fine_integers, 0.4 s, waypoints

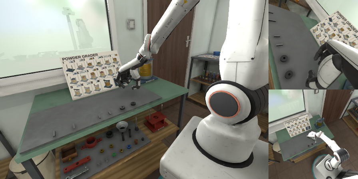R 554 -52 81, 3 0 -100, 92 38 3, 25, tips 24 34 155, 24 99 157, 9 62 105, -14 57 94, -31 56 85. Base. Camera 56 403 392, 63 -64 -43, -73 -68 -6
55429,-5205,8109,17323,25857,301,2511,2364,3381,15491,2386,9885,15688,905,6159,10534,-1394,5710,9378,-3058,5570,8460,0,0,0

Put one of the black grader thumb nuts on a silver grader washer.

50868,3954,3879,16061,26769,396,2474,2371,3387,15491,2384,9889,15683,903,6160,10546,-1398,5750,9359,-3032,5581,8465,13,17,0
